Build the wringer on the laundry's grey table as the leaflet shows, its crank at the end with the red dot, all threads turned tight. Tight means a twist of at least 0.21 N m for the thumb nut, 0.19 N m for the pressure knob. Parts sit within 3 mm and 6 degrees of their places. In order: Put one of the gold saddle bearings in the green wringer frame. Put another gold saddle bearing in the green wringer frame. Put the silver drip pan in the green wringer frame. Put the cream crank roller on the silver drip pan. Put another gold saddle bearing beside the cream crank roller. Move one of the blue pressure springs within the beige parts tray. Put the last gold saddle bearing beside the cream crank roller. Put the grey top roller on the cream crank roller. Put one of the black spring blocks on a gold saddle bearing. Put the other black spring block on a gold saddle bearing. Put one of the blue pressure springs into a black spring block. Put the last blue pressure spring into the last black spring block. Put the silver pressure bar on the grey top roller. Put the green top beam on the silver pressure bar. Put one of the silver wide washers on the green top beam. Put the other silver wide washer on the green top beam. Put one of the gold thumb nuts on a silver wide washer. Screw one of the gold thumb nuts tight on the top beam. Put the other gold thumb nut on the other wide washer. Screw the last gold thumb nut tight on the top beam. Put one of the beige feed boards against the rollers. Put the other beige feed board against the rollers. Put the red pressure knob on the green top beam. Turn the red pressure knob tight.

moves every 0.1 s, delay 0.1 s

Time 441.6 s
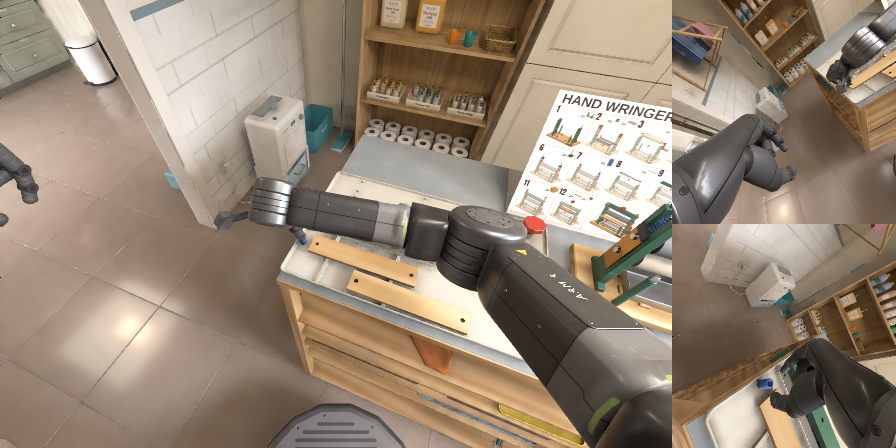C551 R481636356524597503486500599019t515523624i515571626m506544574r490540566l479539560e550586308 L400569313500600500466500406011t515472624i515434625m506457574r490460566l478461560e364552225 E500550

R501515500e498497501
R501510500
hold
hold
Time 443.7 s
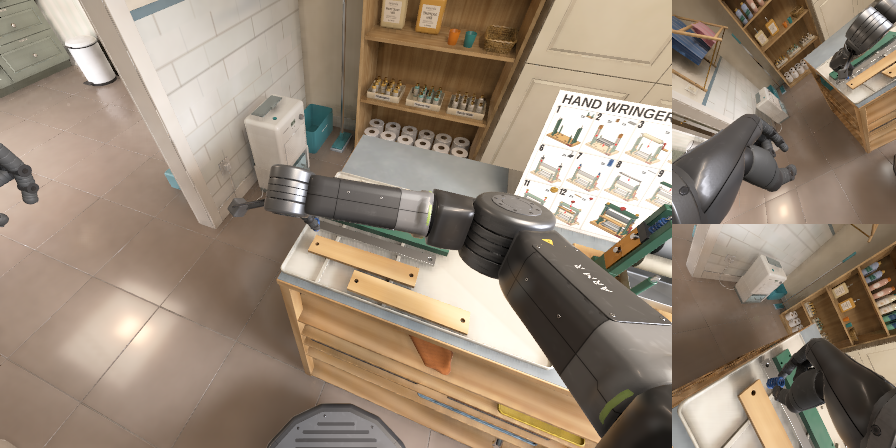C551 R493627357524597502495500600004t515532624i516559626m506544570r490540562l479540556e560580311 L400569313500600500466500406011t515472624i515434625m506457574r490460566l478461560e365552225 E500550

R556471503499514500500e536487499
R556471502500513499500m500500497r500501497l500501498
R557472501499513499500
R558472500499514500500i501491497m500500497l500501498
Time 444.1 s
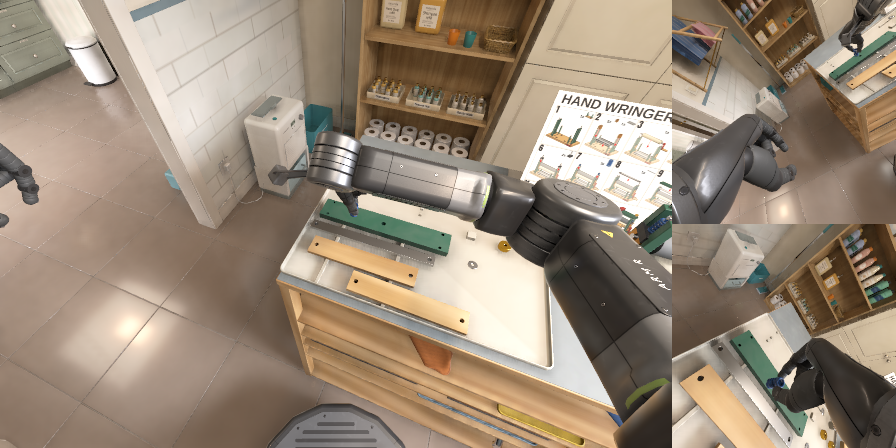C551 R514615358523597497513500599005t515532624i516558626m506544566r490540559l479540553e575575311 L400569313500600500466500406011t515472624i515434625m506457574r490460566l478461560e364553225 E500550

R558473499499514500500e537486491
R559475497500514500500t501510497m500501498r500501499l500501499e539475490
R559475496500514499500e540464489
R559475496500514499500e540457486
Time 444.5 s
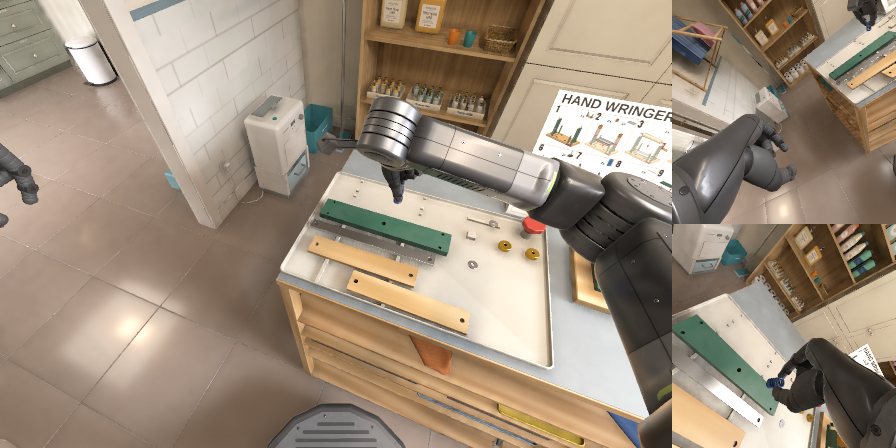C551 R536605358522597493531500595005t515532624i516558626m507545564r490541557l478541551e590569307 L400569313500600500466500406011t515472624i515434625m506457574r490460566l478461560e364553225 E500550

R558477495499514500500r499501499e538459482
R559478494499514500500e535463479
R559480492500514500500e534470475
R560480491500514500500
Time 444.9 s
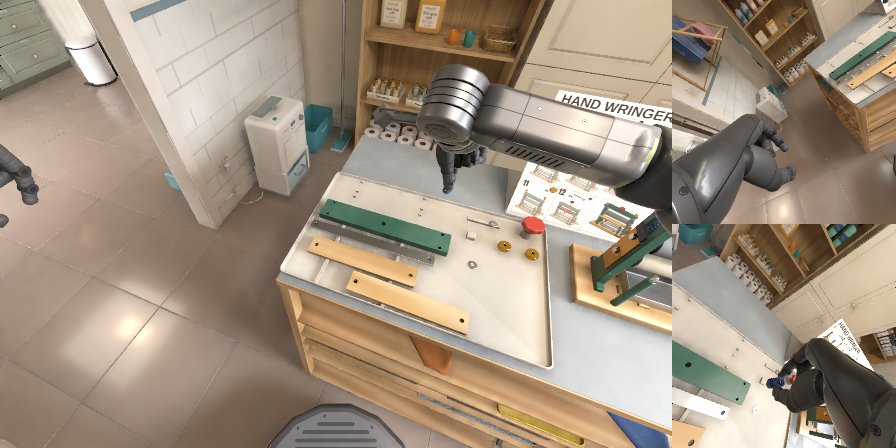C551 R558597356521597488548500588005t515532624i516558626m507545563r490542556l478542551e605554300 L400570313500600500466500406011t515472624i515434625m506457574r490460566l478461560e364553225 E500550

R559481490500514500500
R560483489499514500500
R561483489500514500500
R560483488500514500500
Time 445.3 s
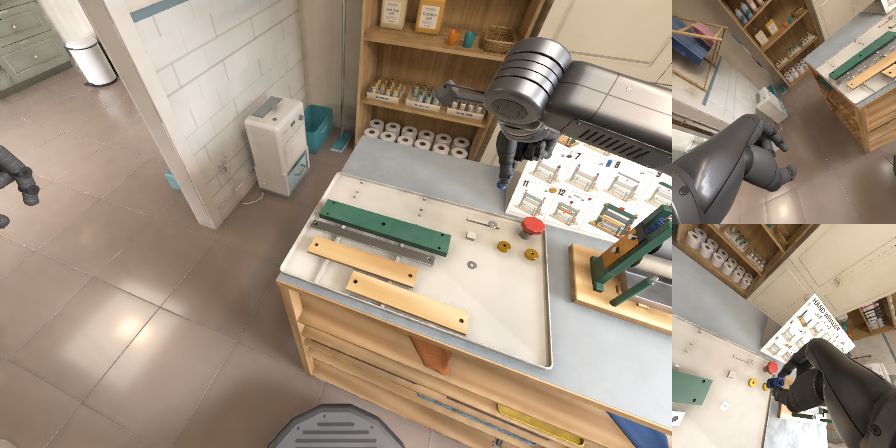C551 R581590352518597485564500577005t515532624i516558626m507545563r490542556l478542551e617549290 L400570313500600500466500406011t515472624i515434625m506457574r490460566l478461560e364553225 E500550

R560485486500514499500e522495471
R560487484499514499500e519495470
R560488484499514500500e518497470
R559489483500514500500e516499471
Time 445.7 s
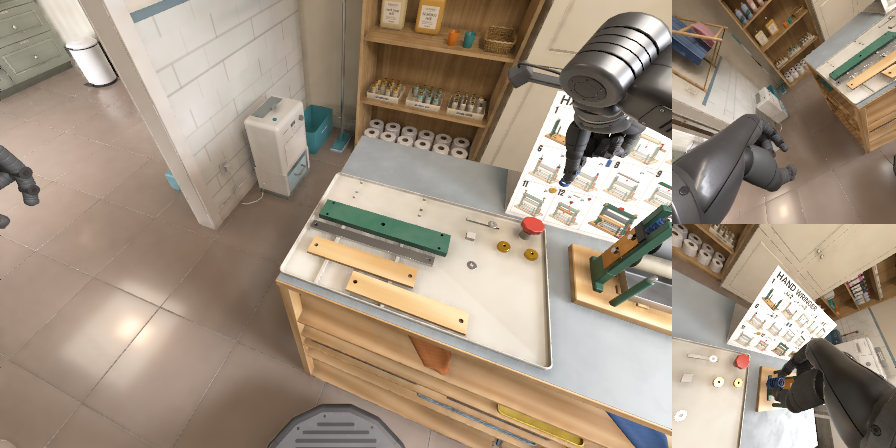C551 R604584347515597482577500563005t515532624i516558626m507545563r490542556l478542551e626548278 L400570313500600500466500406011t515472624i515434625m506457574r490460566l478461560e364553225 E500550

R559490483500514500500e514499472
R559491482500514499500
R559492480500514499500
R559493479500513499500
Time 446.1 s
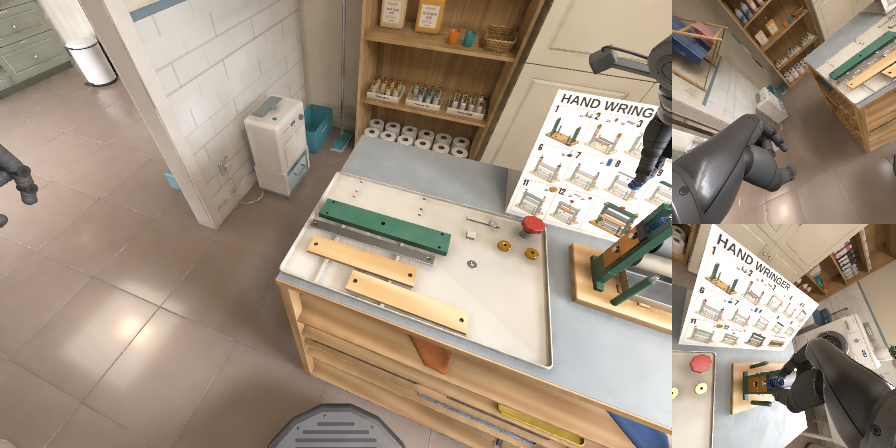C551 R627580340511597479588501547005t515532624i516558626m507545563r490542556l478542551e632547267 L400569313500600500466500406011t515472624i515434625m506457574r490460566l478461560e363553225 E500550

R558495478500513500500
R558496477500514500500
R557496476500514500500t502510497r500501500
R557496476500513499500
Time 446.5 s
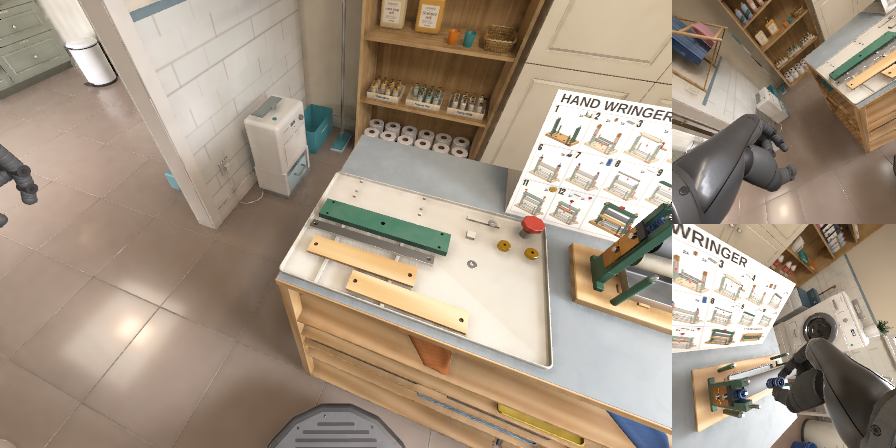C551 R653577330506597477596501528005t515532624i516558626m507545563r490542556l478542551e635548257 L400569313500600500466500406011t515472624i515434625m506457574r490460566l478461560e363553225 E500550

R557498475500513499500
R556499474500513499500
R555501473500514500500
R556501472500513499500
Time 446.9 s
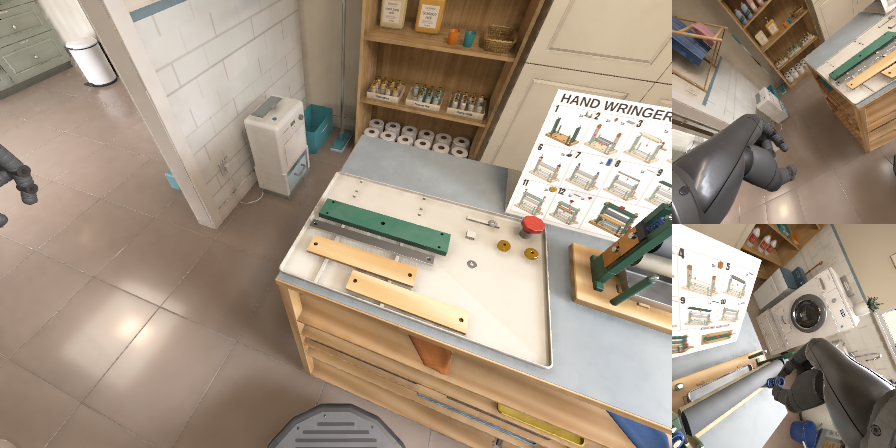C551 R672577321502597476599501513005t516532624i516558626m507545563r490543556l478542551e636549253 L400569313500600500466500406011t515472624i515434625m506457574r490460566l478461560e363553225 E500550

R555502472500513499500
R555503472500513499500
R553504473500513499500
R543512478499510499500
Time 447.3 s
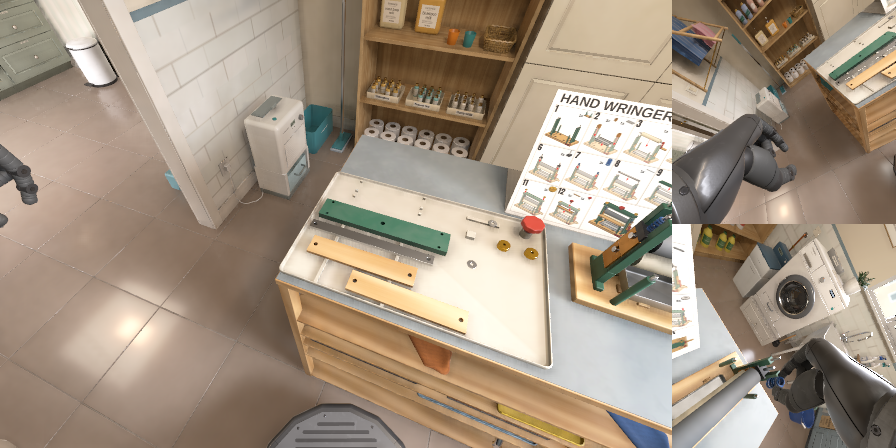C551 R694578310497597476600501495005t516532624i516558626m507545563r490543556l478542551e636549254 L400569313500600500466500406011t515472624i515434625m506457574r490460566l478461560e363553225 E500550

R524525488500506499500
R508527497
R500517501
hold
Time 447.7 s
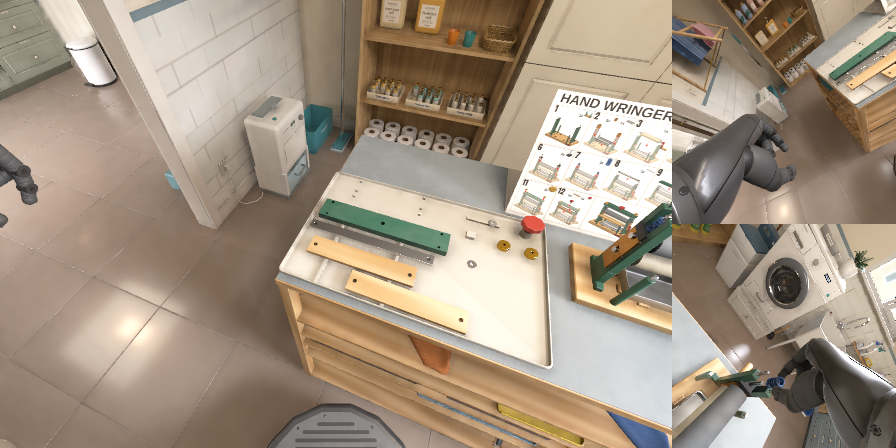C551 R706586303495597476599501484005t516532624i516558626m507545563r490543556l478542551e635550257 L400569313500600500466500406011t515472624i515434625m506457574r490460566l478461560e363553225 E500550

R498499501
hold
hold
R499499502499500499500
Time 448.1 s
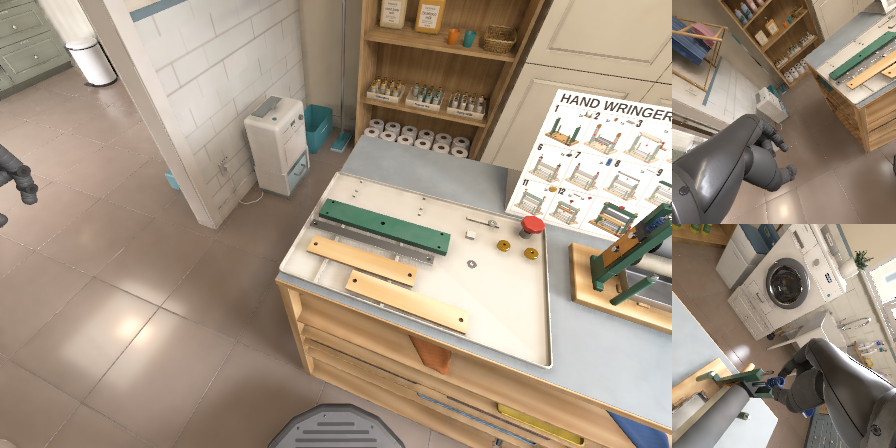C551 R706587303496597477599501485005t516532624i516558626m507545563r490543556l478542551e635550256 L400569313500600500466500406011t515472624i515434625m506457574r490460566l478461560e363553225 E500550

R498500503498499498500
hold
R498500502
R499502501
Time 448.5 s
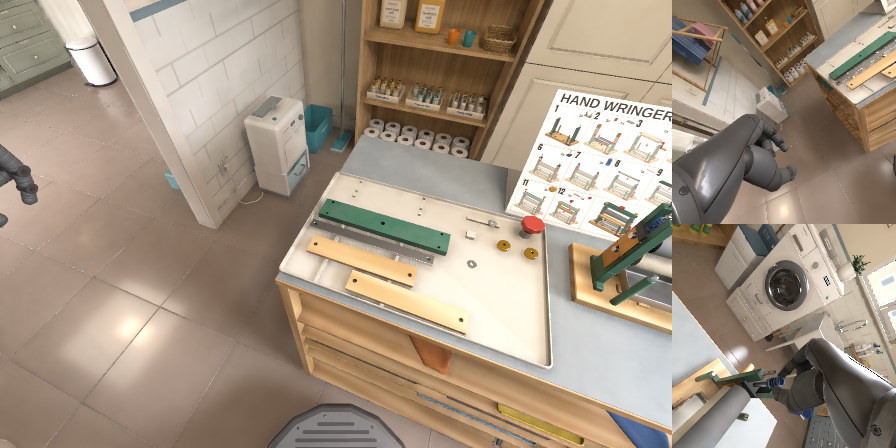C551 R705588304498597475599499486005t516532624i516558626m507545563r490543556l478542551e635550256 L400569313500600500466500406011t515472624i515434625m506457574r490460566l478461560e363553225 E500550

R499504501
R500505500
R500504500
R499503501
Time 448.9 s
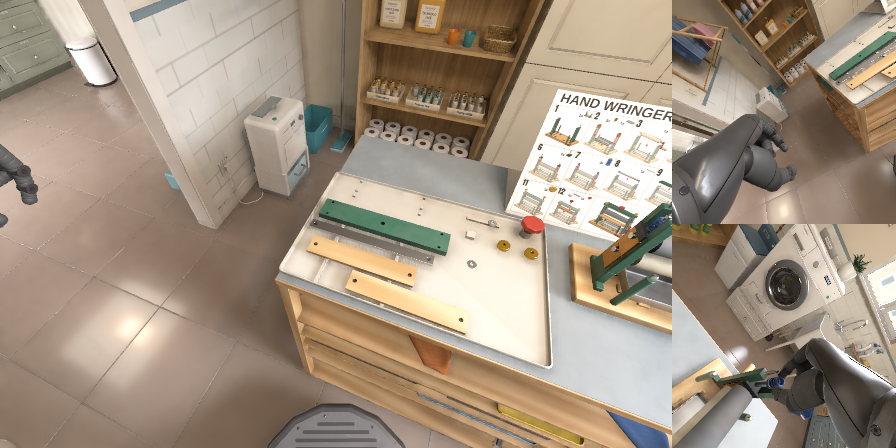C551 R705590304498597475599499486005t516532624i516558626m507545563r490543556l478542551e635551256 L400569313500600500466500406011t515472624i515434625m506457574r490460566l478461560e363553225 E500550

hold
R499499501
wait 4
R497499501
R497499502
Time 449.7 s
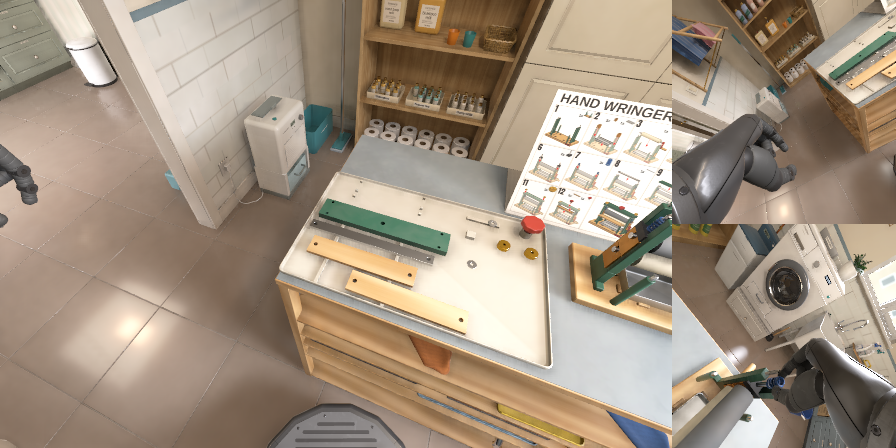C551 R705590304498597475599499486005t516532624i516558626m507545563r490543556l478542551e635551256 L400569313500600500466500406011t515472624i515434625m506457574r490460566l478461560e363553225 E500550

hold
hold
R500507500
R500514500500501499500e500500499 Le500501500
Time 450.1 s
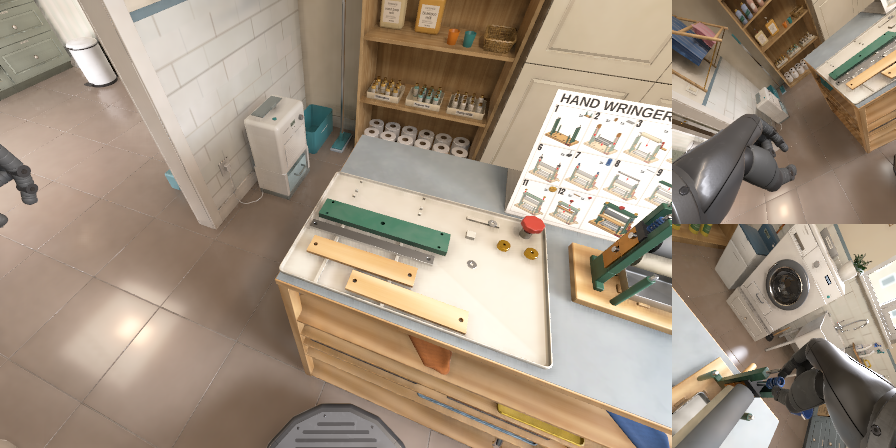C551 R705590304498597475599499486005t516532624i516558626m507545563r490543556l478542551e635551256 L400569313500600500466500406011t515472624i515434625m506457574r490460566l478461560e363553225 E500550

R500518500
R500515501
R500512500
R499507500
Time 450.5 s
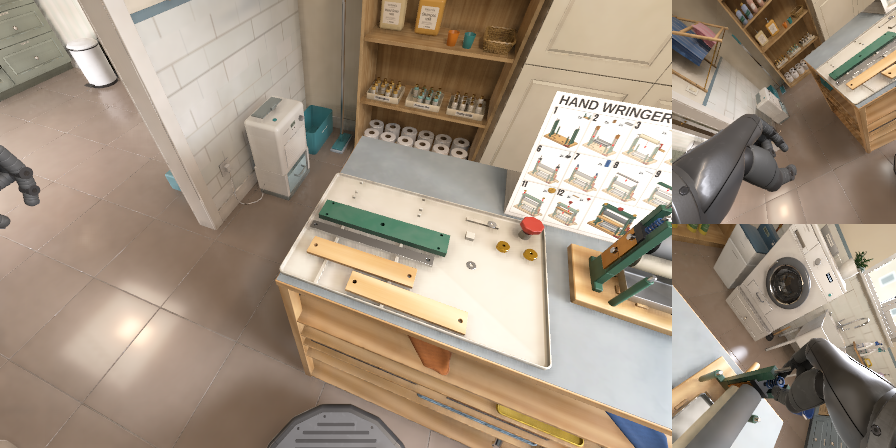C551 R705597304498597475599498485005t516532624i516558626m507545563r490543556l478542551e636553256 L400570313500600500466500406011t515472624i515434625m506457574r490460566l478461560e363554226 E500550

R499503501
hold
R499499501
hold
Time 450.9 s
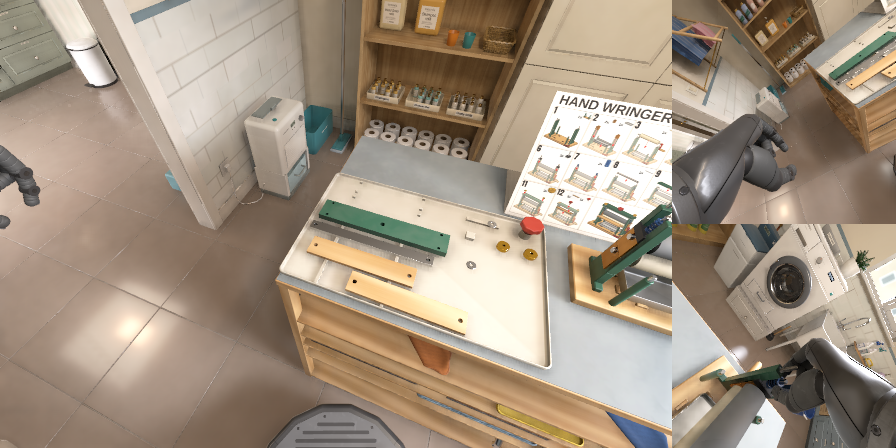C551 R705599304498597475599498485005t516532624i516558626m507545563r490543556l478542551e636553256 L400570313500600500466500406011t515472624i515434625m506457574r490460566l478461560e363554226 E500550

hold
Rt500505499i500495499
Rt500499500i500499500
Ri500501500
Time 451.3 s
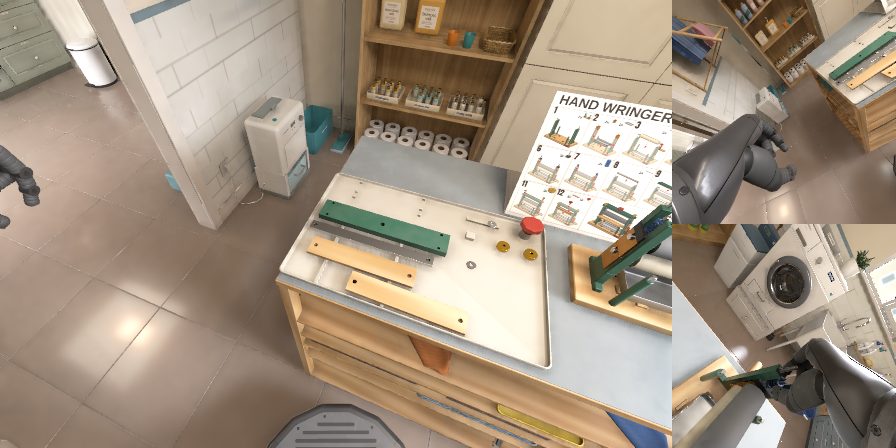C551 R705599304498597475599498485005t516532624i516559626m507545563r490543556l478542551e636553255 L400570313500600500466500406011t515472624i515434625m506457574r490460566l478461560e363554226 E500550

Rt500498500i500501500
Rt500498500i500502500
Rt500497500i500503500
Rt501497500i500504500
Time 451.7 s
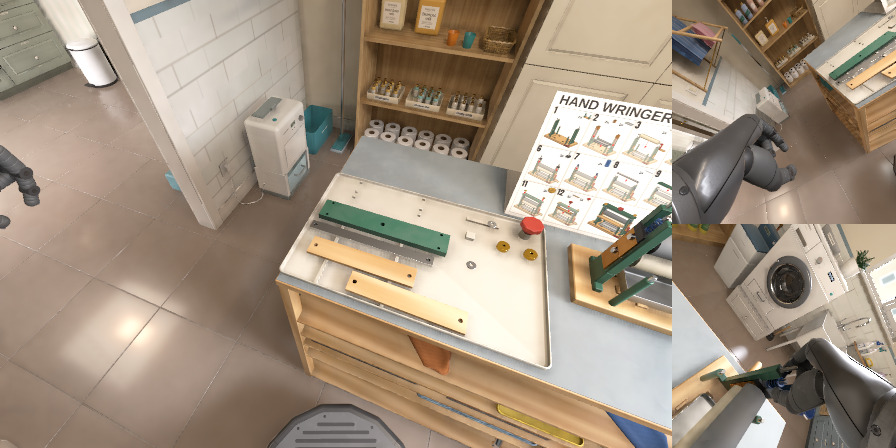C551 R705600304498597475599498485009t516529624i516561626m507545563r490543556l478542551e636553255 L400570313500600500466500406011t515472624i515434625m506457574r490460566l478461560e363554226 E500550

Rt500499500i499505499m500500503r500499504l500500502
Rm500499506l500499503
Rm500497506r500497504l501497504
Rm500499506r500499505l501498505
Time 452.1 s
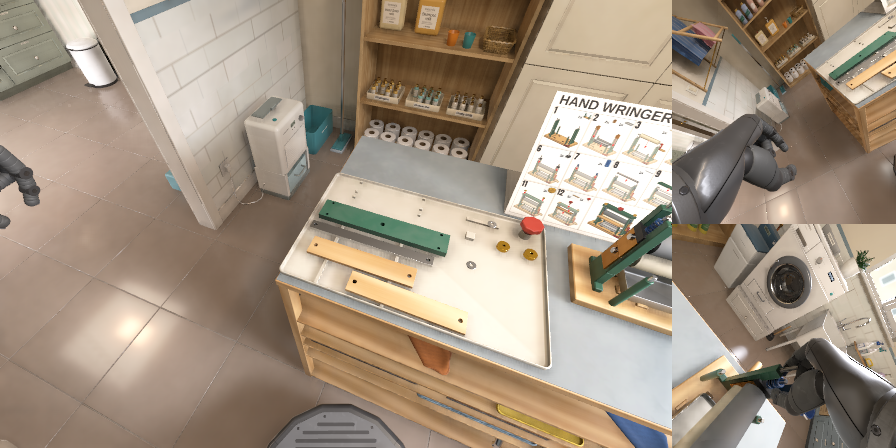C551 R705600304498597475599498485013t516528624i515566625m507544567r490542560l478541554e636553255 L400570313500600500466500406011t515472624i515434625m506457574r490460566l478461560e363554226 E500550

Rt499500500m500501504r500499505l500500503
Ri500499500m500501504r500500504l500500503
hold
Rr500500501l501499502
R499498501m499500501r500500501
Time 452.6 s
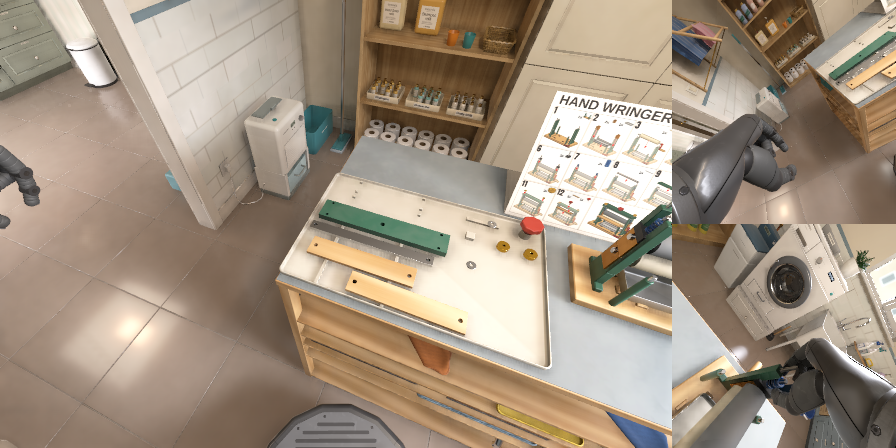C551 R705600304498597475599498485012t515528624i515566625m507544573r490540565l478539558e636553255 L400570313500600500466500406011t515472624i515434625m506457574r490460566l478461560e363554226 E500550

R499491501
R499484501
R499480501
R499481501
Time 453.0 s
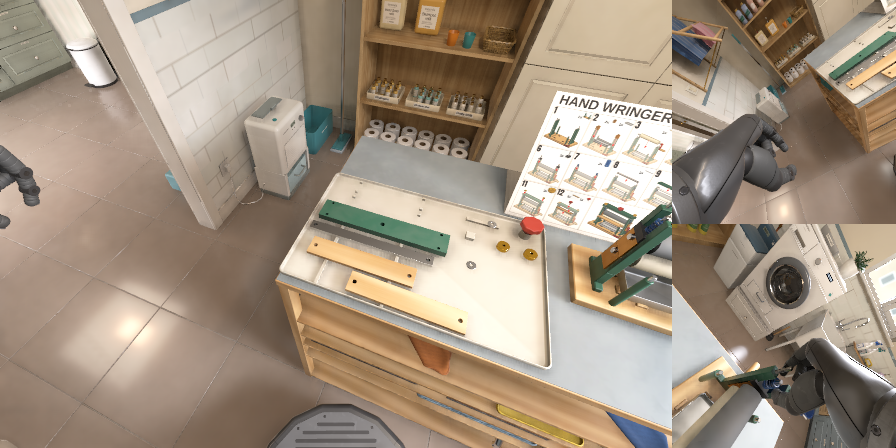C551 R705596304498597475599498485012t515528624i515566625m506544574r490540566l479539559e635552256 L400570313500600500466500406011t515472624i515434625m506457574r490460566l478461560e363554226 E500550

R499488501
hold
R500499500
hold
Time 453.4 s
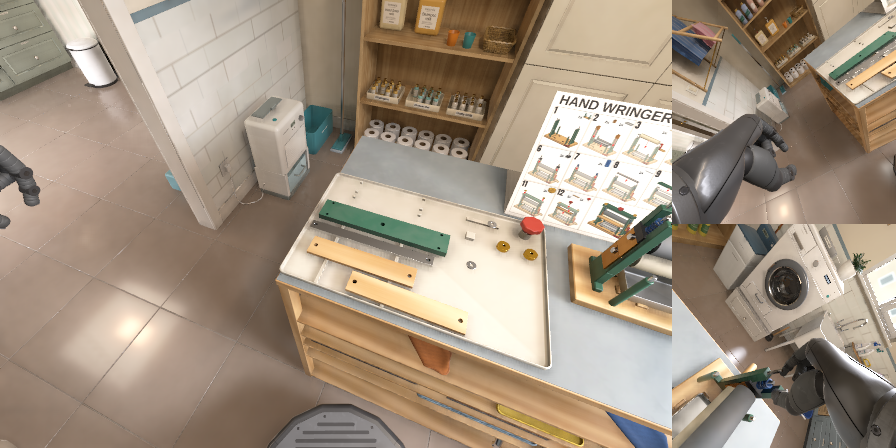C551 R705592305498597475599498485012t515528624i515566625m506544574r490540566l479539559e635551256 L400570313500600500466500406011t515472624i515434625m506457574r490460566l478461560e363554226 E500550

hold
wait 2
Rt500496501i500506502m500500505
Rt500484502i500518502m499505522
Rt500470501i502529501m499527544
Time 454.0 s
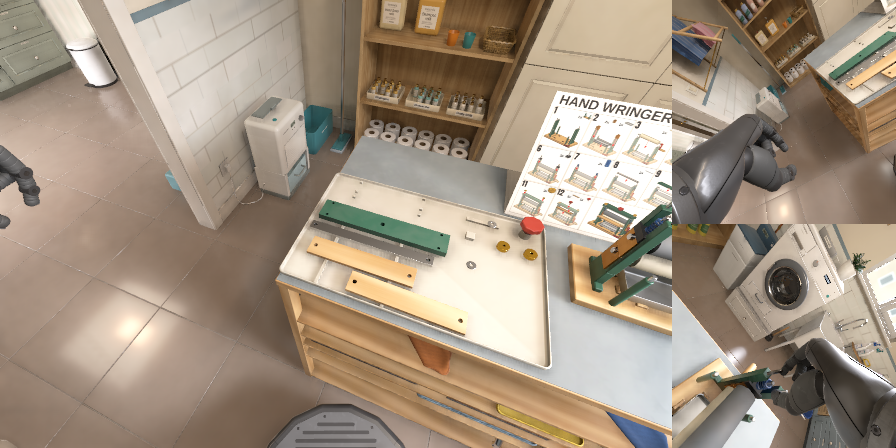C551 R705592304498597475599498485016t515526625i515569626m506543577r490540566l479539559e635551256 L400570313500600500466500406011t515472624i515434625m506457574r490460566l478461560e363554226 E500550

Rt500466498i506528499m499552545
Rt500475496i505520497m501552527
Ri504512497m501537507
Ri504506498m501518500
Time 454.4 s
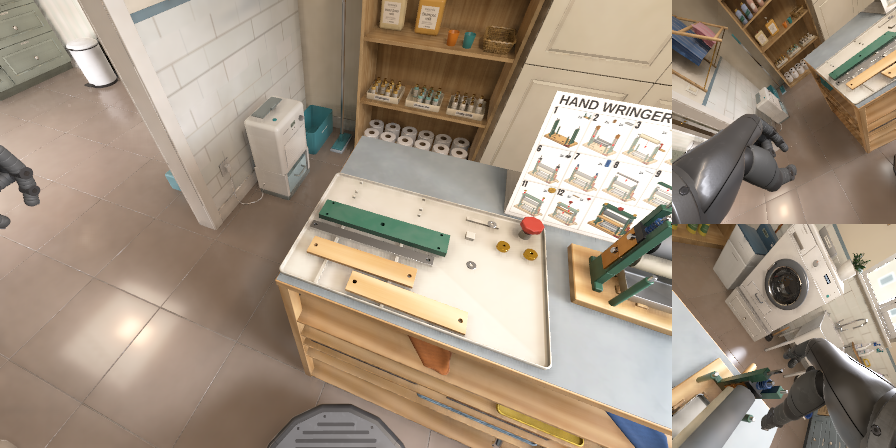C551 R705592304498597475599498485092t515491624i520601626m505594626r490540566l479539559e635551256 L400570313500600500466500406011t515472624i515434625m506457574r490460566l478461560e363554226 E500550

hold
hold
hold
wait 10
R498482501t500511502i500491502m500496500
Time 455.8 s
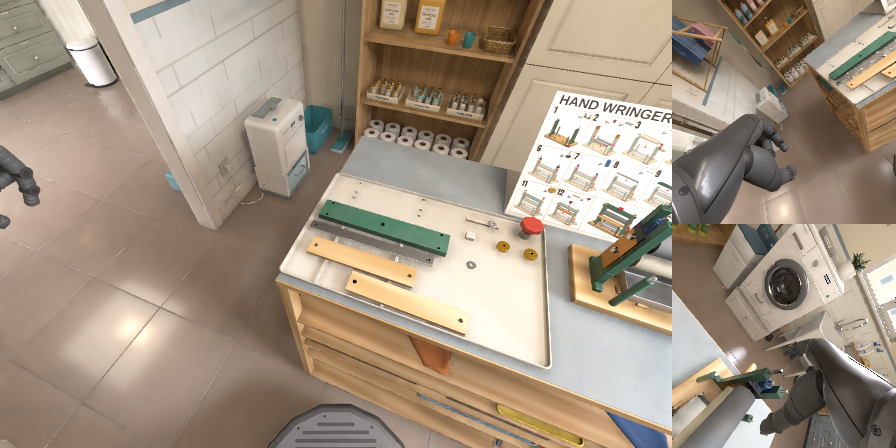C551 R705592304498597475599498485096t515488623i524605624m506606626r490540566l479539559e635551256 L400570313500600500466500406011t515472624i515434625m506457574r490460566l478461560e363554226 E500550

R495466503500499500500t500516502i500486502m500490500
R482462513500496500500t500517502i500485501m500489500
R468470524501493499500t500512500i500490500m500489500
R456482532501491498500t500504500i500493500m500489500
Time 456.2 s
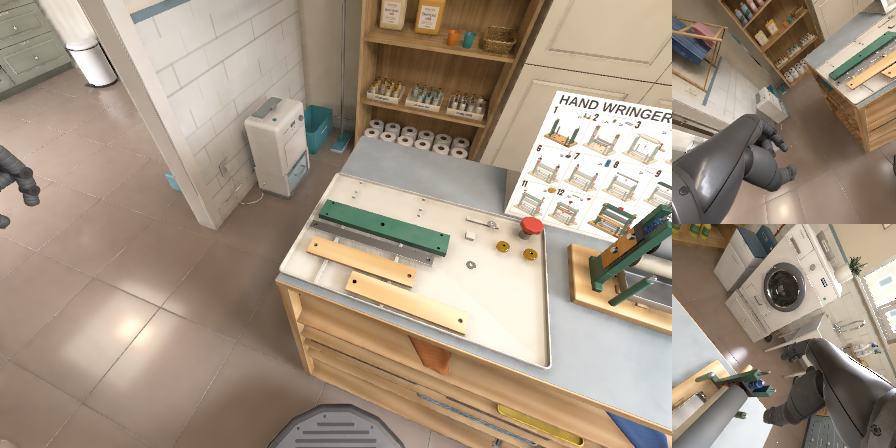C551 R703583306498597475599498486078t515502625i524592626m506598626r490540566l479539559e635549257 L400570313500600500466500406011t515472624i515434625m506457574r490460566l478461560e363554226 E500550

R452490535502490498500t500503500i500497500m500490500
R450495536501489498500i500497500m501495500e499498502 Le499500500
R450496535502489499500t500502500i500502500m501500500
R448497535502489499500t500506500i500499500m500499500r500500498l500501499
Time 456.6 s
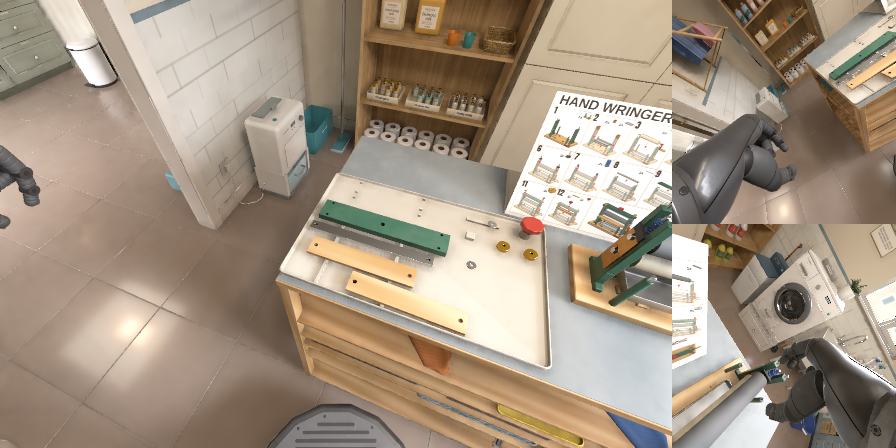C551 R684577320506597478600494502063t515508625i524585626m506586626r490540566l479539559e635549257 L400570313500600500466500406011t515472624i515434625m506457574r490460566l478461560e363554226 E500550

R447499534502489499500t500499500i500501500m500499500r500501500l500501500
R447501533502488499500t500502500i500498500m500496500r500500499
R447502531502488499500t500498500m500499500r500500501l500500501
R447503530502488500500e495498515 Le499500500
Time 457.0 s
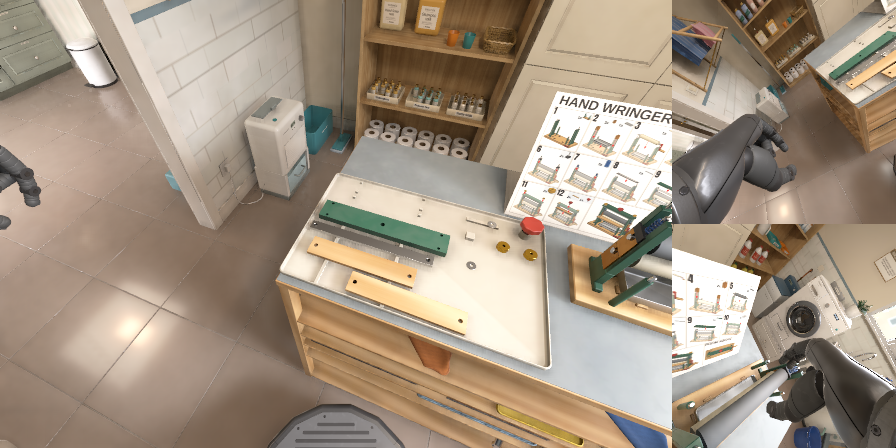C551 R666577332510598481599492515061t515510625i524586626m506585626r490541566l479540559e634549260 L400570313500600500466500406011t515472624i515434625m506457574r490460566l478461560e363554226 E500550

R447504529503489500500e492498517
R447505528503488499500e492499518
R446507526503488499500e493502519 Le499500499
R445508525503488499500e492501520
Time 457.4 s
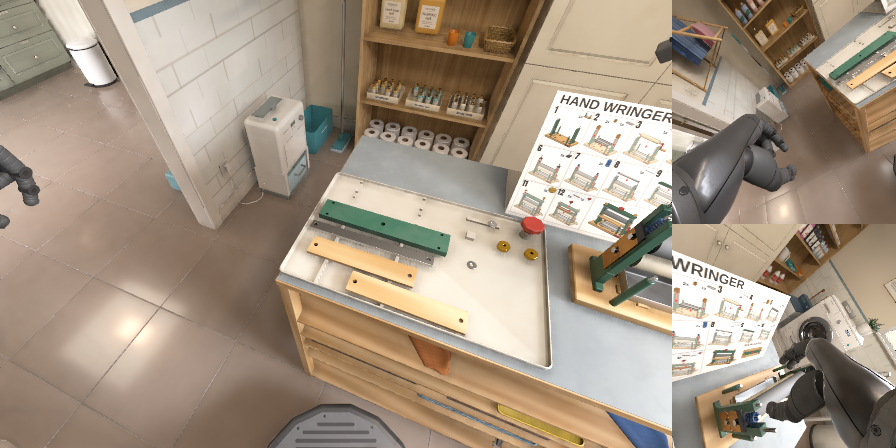C551 R645578343514598487595490530061t515509625i524585626m506585626r490540566l478539560e632548266 L400570313500600500466500406011t515472624i515434625m506457574r490460566l478461560e363554226 E500550

R445510523503488500500e490501521
R445512522502488500500e489501521
R446512521502488500500e488503521
R445515519503487500500
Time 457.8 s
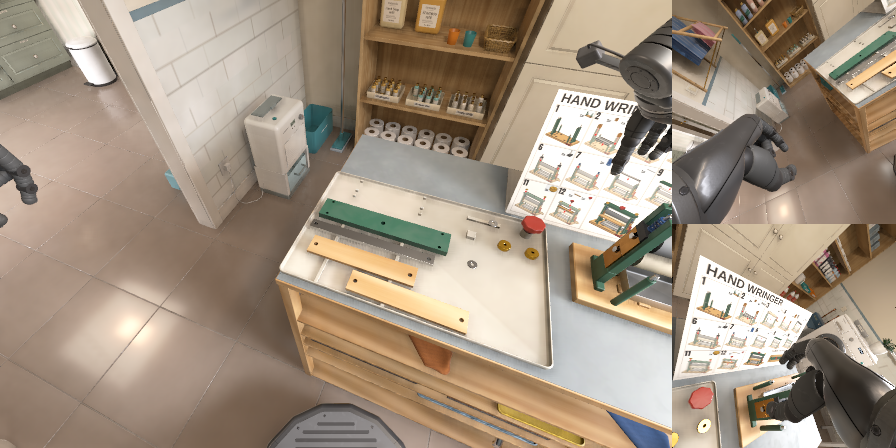C551 R624582352517598493589488545061t515509625i524585626m506585626r490540566l478539560e628548274 L400569313500600500466500406011t515472624i515434625m506457574r490460566l478461560e363553226 E500550

R445517517503487500500
R445519515503488500500
R446519515503488500500
R446521513503488500500e482508522
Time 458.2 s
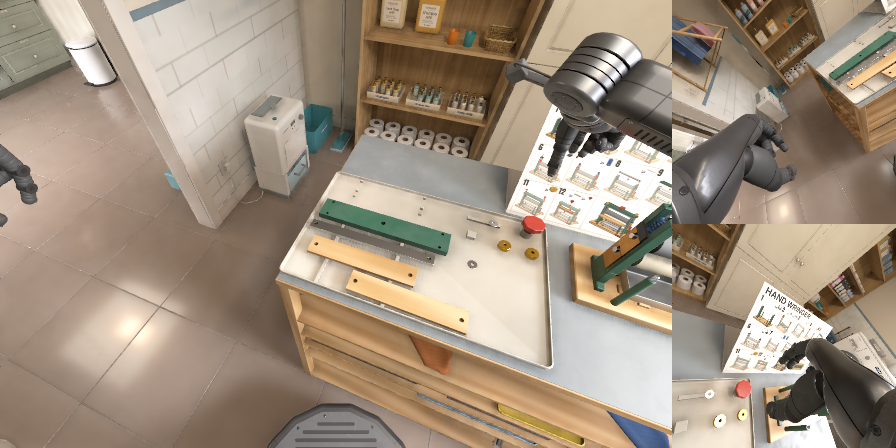C551 R600589360519598500578485560061t515509625i524585626m506585626r490540566l478539560e621552285 L400569313500600500466500406011t515472624i515434625m506457574r490460566l478461560e364553226 E500550

R447522511503488500500e483507520
R446524509503488501500e480509521 Le499498498
R447526508503488501500e478513521
R448525506503488501500e478514519
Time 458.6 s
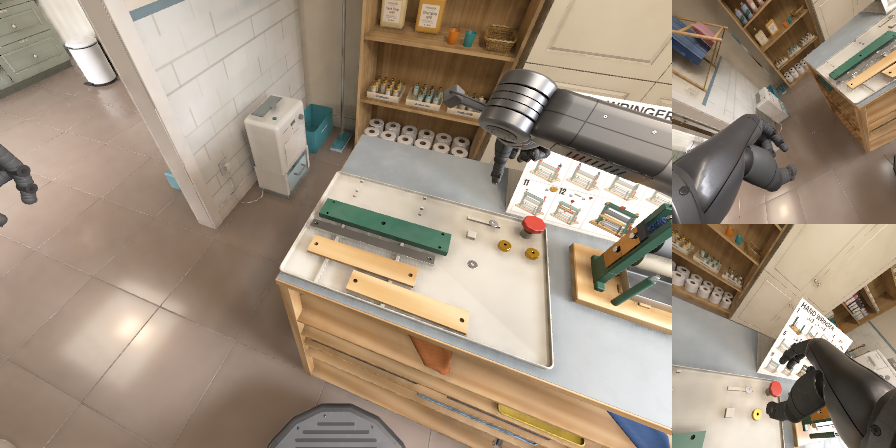C551 R578599365518598507568483571061t515509625i524585626m506585626r490540566l478539560e613556294 L400569313500600500466500406011t515472624i515434625m506457574r490460566l478461560e364553225 E500550

R448528505503487501500e476515519
R448528504503488501500e477516517
R449529502503488501500e476516516
R450531500503489501500e474518515
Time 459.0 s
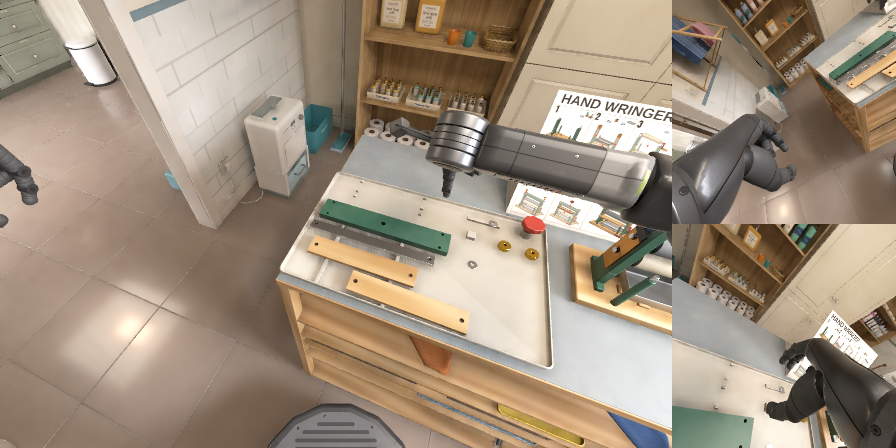C551 R558609367515598514555480581061t515509625i524585626m506585626r490540566l478539560e604562301 L400569313500600500466500406011t515472624i515434625m506457574r490460566l478461560e364553225 E500550

R451532499503488501500e474518513
R452533498503489502500e472520512
R454533498503489502500e473520510
R464533498502492501500e477520507
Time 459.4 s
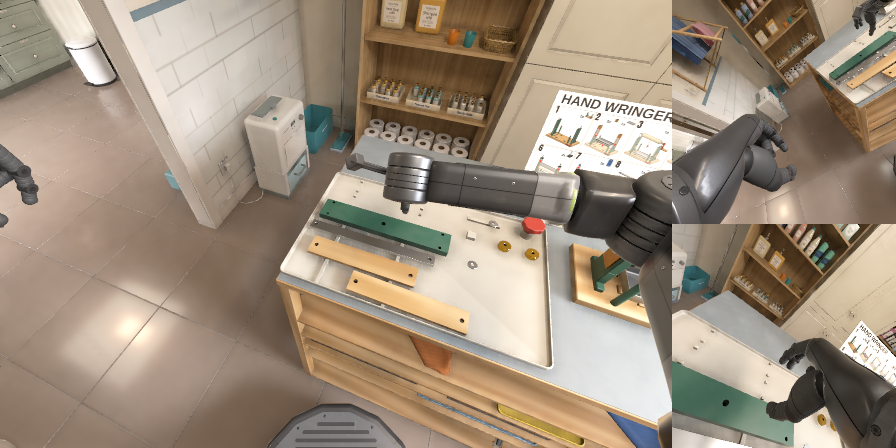C551 R540621367512597519544478587061t515509625i524585626m506585626r490540566l478539560e596568305 L400570313500600500466500406011t515472624i515434625m506457574r490460566l478461560e364553225 E500550

R477532498501494501500e483518503
R491521499
R498508500501499501500
L502499499
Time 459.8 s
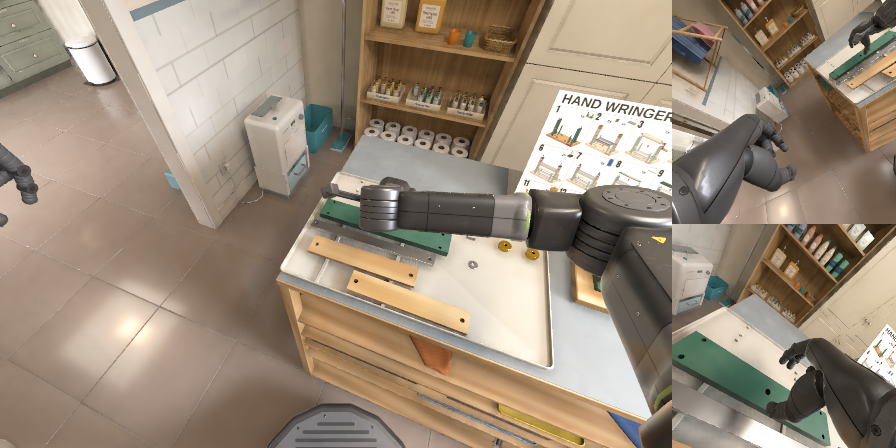C551 R530633367509597521537477590061t515509625i524585626m506585626r490540566l478539560e589574306 L400569313500600500466500406011t515472624i515434625m506457574r490460566l478461560e364553225 E500550

hold
R501499499
R502504499
R503514498
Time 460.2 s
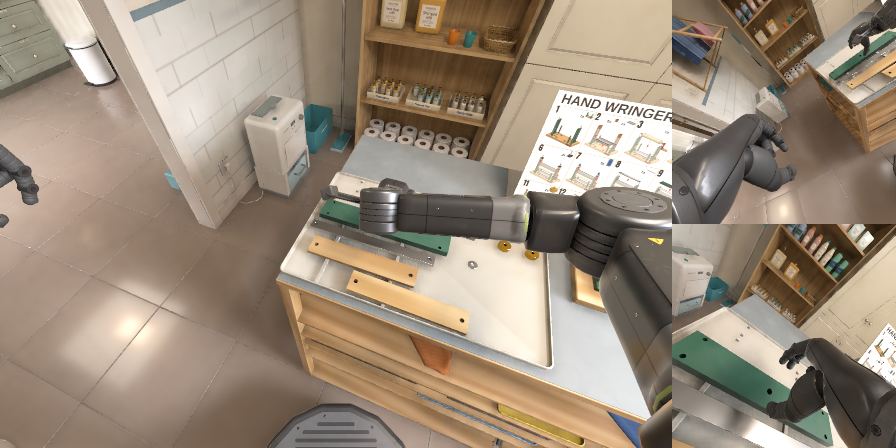C551 R529633367509597522537476590061t515509625i524585626m506585626r490540566l478539560e589575306 L400569313500600500466500406011t515472624i515434625m506457574r490460566l478461560e364553225 E500550

R503519498
R502517499
R501510500501500500500
hold
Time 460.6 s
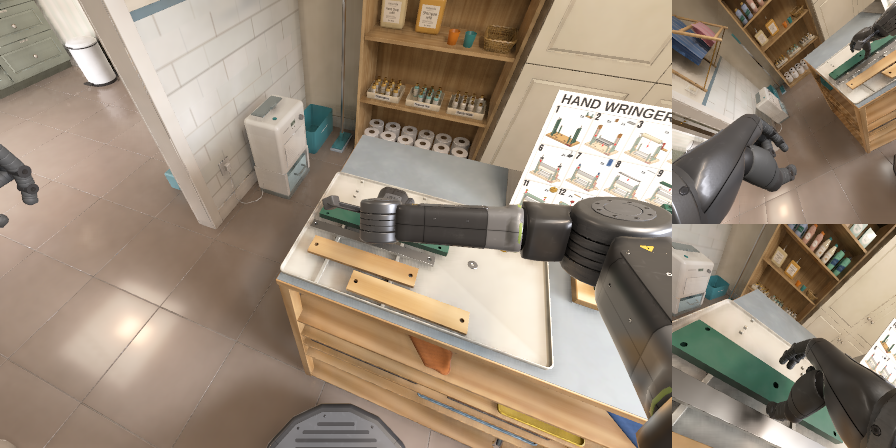C551 R530639367509597522537476590061t515509625i524585626m506585626r490540566l478539560e588578305 L400569313500600500466500406011t515472624i515434625m506457574r490460566l478461560e364553225 E500550

R501501501
R503499504
R504499506
R504499507
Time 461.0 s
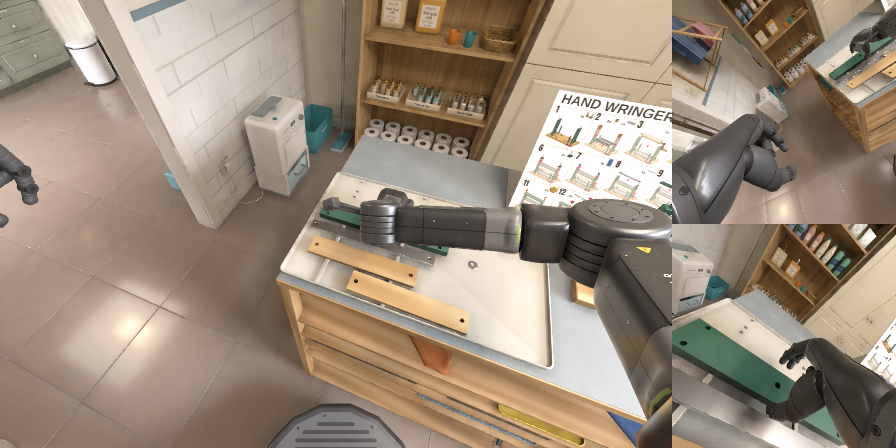C551 R530640368509597522536476590063t515507625i524585626m506585626r490540566l478539560e588579305 L400569313500600500466500406011t515472624i515434625m506457574r490460566l478461560e364553225 E500550

R504499507
Rt501504500
R502497502
R501491500t501505500e501493502
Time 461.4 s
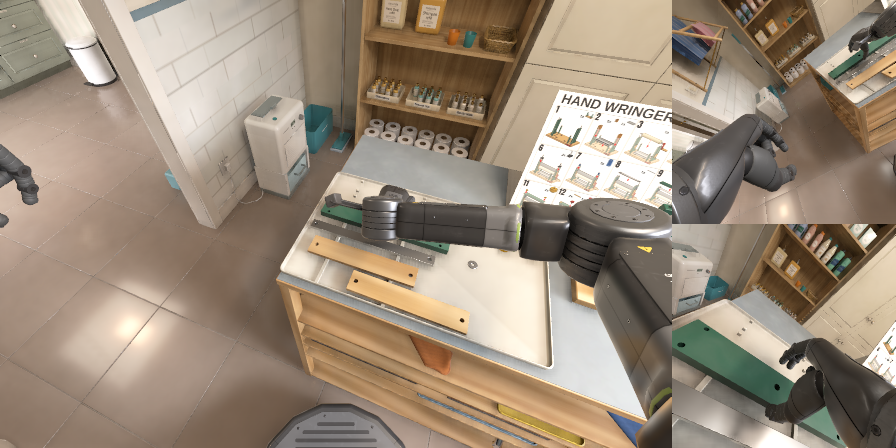C551 R531640369509597522537476590064t515506625i524585626m506585626r490540566l478539560e588578305 L400569313500600500466500406011t515472624i515434625m506457574r490460566l478461560e364553225 E500550

R501487500497500501500t500505499
R501487500492500503500t500506499
R501492500486500505500t500501500
R501496500483500507500t500498501
